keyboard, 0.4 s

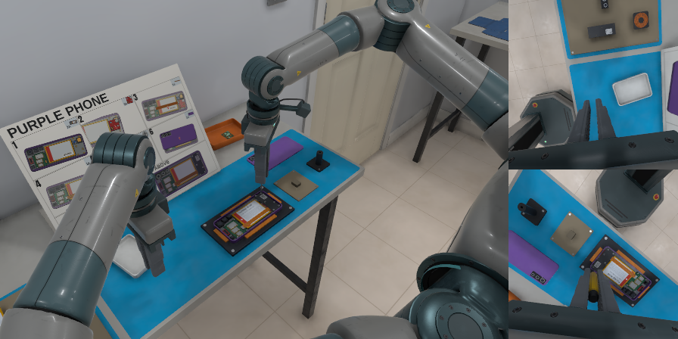R 21 618 687, 0 100 0, -28 0 -96, 14. L -184 606 422, 0 100 0, -69 0 73, 13. Base. Camera 1545, 0 66 75, 100 0 0

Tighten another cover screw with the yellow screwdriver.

R> e50 x14
